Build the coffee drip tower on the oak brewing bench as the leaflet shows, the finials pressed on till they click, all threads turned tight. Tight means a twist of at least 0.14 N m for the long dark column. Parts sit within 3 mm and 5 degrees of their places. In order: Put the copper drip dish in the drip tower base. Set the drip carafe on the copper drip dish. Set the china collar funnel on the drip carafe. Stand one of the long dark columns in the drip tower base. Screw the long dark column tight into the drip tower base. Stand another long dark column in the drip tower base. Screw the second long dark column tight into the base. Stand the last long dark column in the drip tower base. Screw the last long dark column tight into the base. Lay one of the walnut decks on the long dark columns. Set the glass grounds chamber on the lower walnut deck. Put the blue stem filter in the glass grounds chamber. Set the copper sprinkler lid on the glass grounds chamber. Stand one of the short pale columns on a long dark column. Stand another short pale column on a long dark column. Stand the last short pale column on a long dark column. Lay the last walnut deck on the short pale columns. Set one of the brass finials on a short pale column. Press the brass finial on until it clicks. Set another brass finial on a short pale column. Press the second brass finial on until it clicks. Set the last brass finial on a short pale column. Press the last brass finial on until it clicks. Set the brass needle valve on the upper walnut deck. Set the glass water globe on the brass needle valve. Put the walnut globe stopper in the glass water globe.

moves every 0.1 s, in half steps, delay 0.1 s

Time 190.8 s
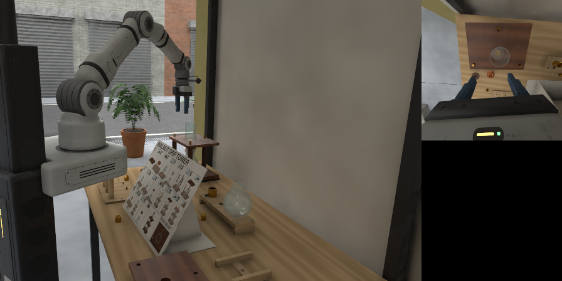C513 R464563675501600501558500419072e429468597

R403566501500482500500
R407572499500482500500
R406574500500480500500
R407574501500480500500
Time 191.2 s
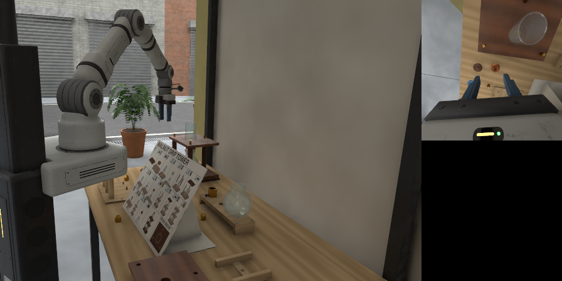C513 R444575676501600500568499427048e420468600

R407572501500480500500
R408570500501480503500
R407572499501482503500
R408572500500482500500
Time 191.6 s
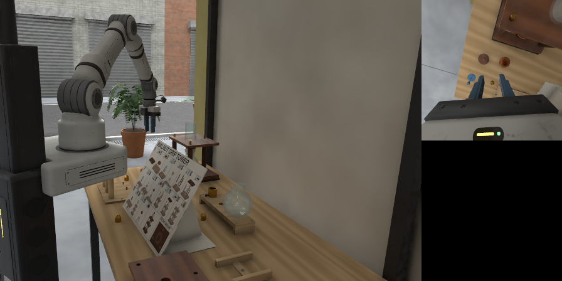C513 R423592676500600500579500439034e410474607

R406572500500482500500
R406572500500482500500
R408572500502484501500
R416566502502486501500
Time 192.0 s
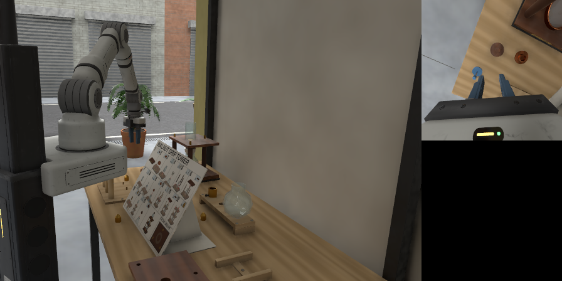C513 R403607676501600500586499449034e399482614

R426560501500490500500
R445546501500492500500
R463534498
R484516499
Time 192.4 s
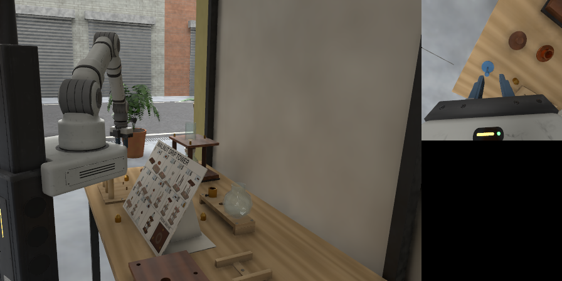C513 R390618676501600500589499455034e393488617

hold
hold
hold
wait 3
R497516501
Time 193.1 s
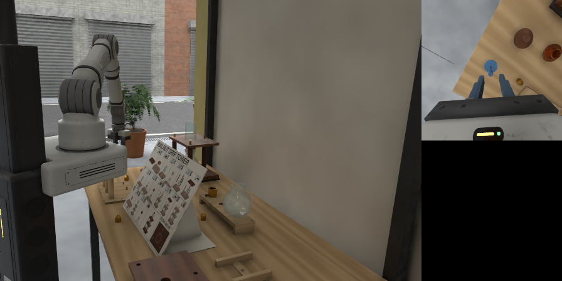C513 R388620676501600500590500455034e392490617

R494532501
R496542500
R498540499
R500524500
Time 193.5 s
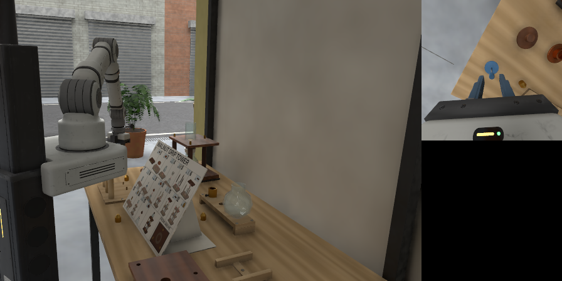C513 R388627676501600500590499455034e391495620

hold
hold
R501500498500500500475
hold
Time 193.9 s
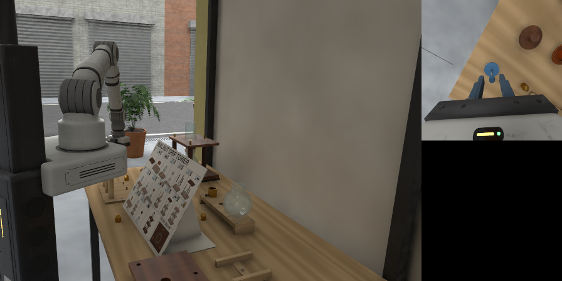C513 R388629677501600500590500455034e391496620

hold
hold
hold
hold
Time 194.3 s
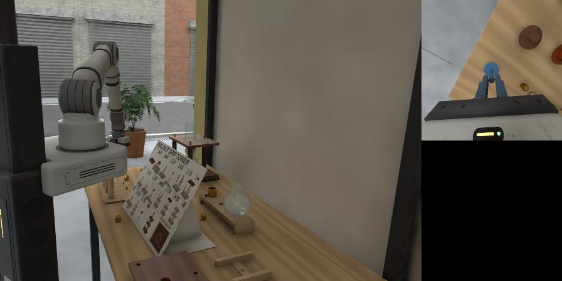C513 R388629677501600500590499455013e391496620

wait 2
R500482500
R507460500
R526436500
R549424497
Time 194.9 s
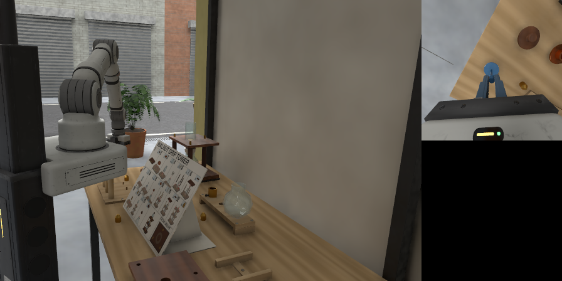C513 R389624677501600500590500455013e393491618

R567416499
R575416500
R578416499
R578416499
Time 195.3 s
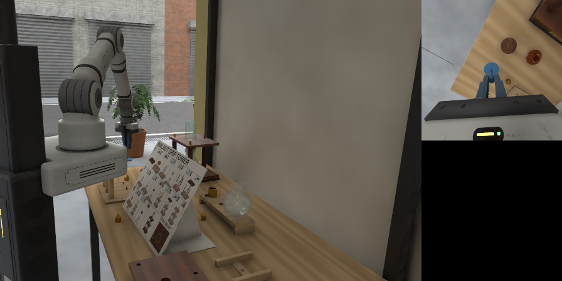C513 R402607676500600500590500455013e402479612

R578416499
R578418499
R578418499
R580416500
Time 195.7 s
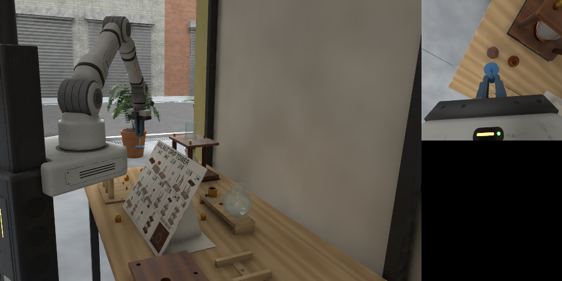C513 R417592676501600500590500455013e408472606

R580416500
R578418499
R578418499
R578416499
